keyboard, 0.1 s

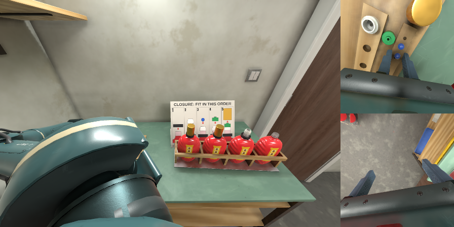R 455 247 -142, 0 100 0, -56 0 83, 110. L -464 559 442, 0 100 0, 22 0 -97, 25. Base. Head 56 32. Camera 591, 0 54 84, 100 0 0

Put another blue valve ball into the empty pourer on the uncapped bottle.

L> x16
